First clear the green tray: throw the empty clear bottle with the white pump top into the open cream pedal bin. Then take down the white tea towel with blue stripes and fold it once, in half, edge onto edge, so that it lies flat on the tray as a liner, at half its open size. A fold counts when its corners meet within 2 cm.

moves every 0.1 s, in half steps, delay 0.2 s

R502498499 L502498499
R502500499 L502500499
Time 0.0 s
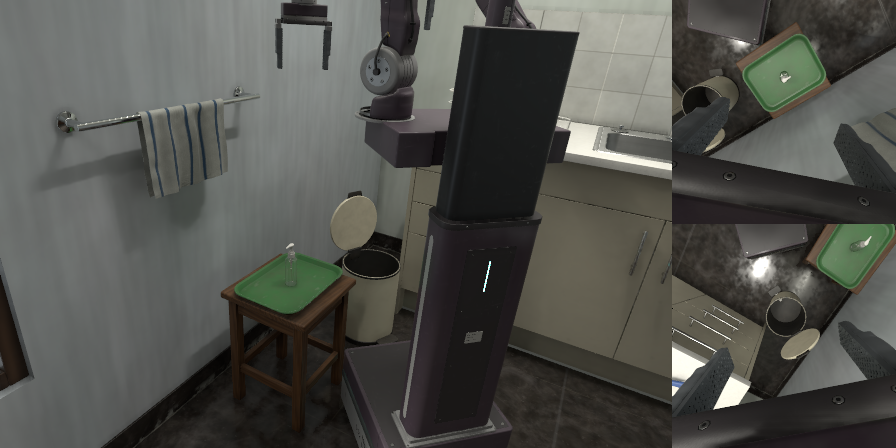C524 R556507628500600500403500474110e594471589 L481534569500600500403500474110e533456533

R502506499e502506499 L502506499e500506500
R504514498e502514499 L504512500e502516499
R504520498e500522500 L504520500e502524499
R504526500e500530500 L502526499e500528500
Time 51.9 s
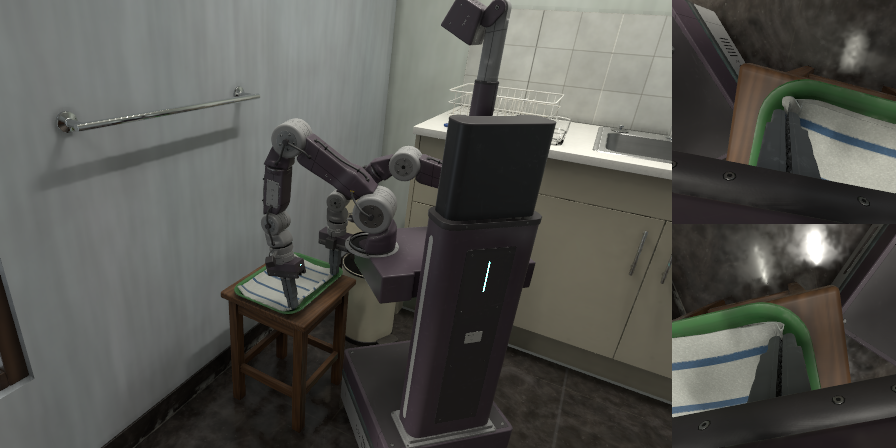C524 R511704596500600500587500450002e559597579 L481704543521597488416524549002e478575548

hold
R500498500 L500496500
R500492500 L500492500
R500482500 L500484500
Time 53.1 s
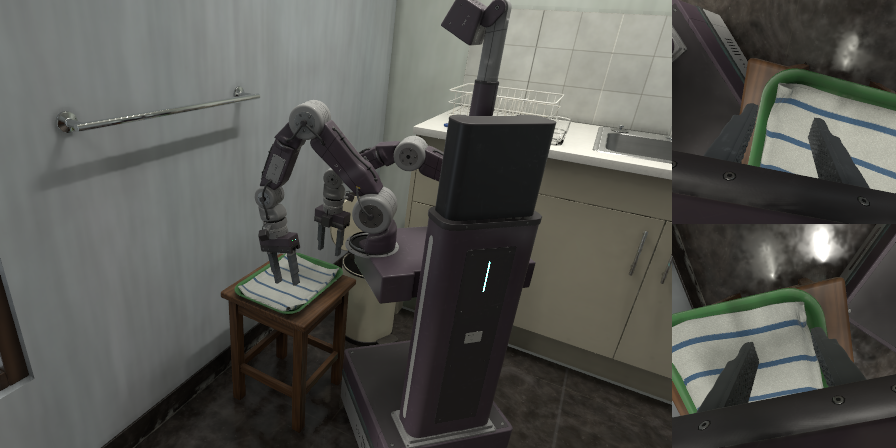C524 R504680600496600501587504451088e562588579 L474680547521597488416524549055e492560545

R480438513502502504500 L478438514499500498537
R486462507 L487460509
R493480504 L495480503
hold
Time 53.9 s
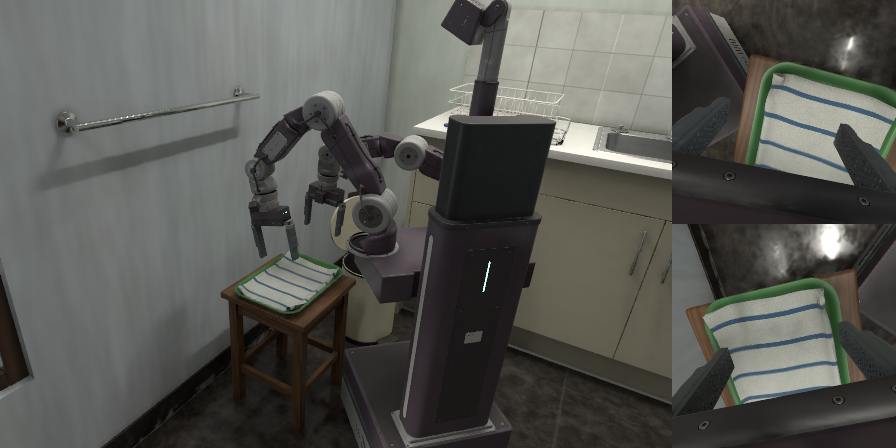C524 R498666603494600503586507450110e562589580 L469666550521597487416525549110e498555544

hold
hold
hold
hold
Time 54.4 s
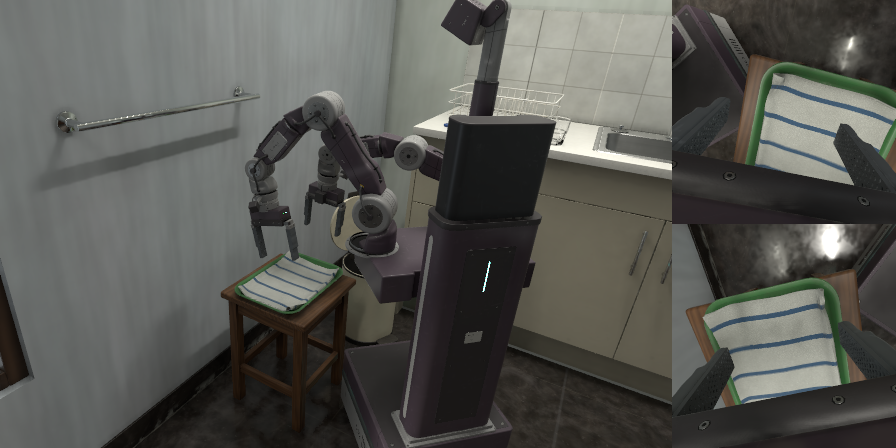C524 R498666603494600503586507450110e562589580 L469666550521597487416525549110e498555544

done
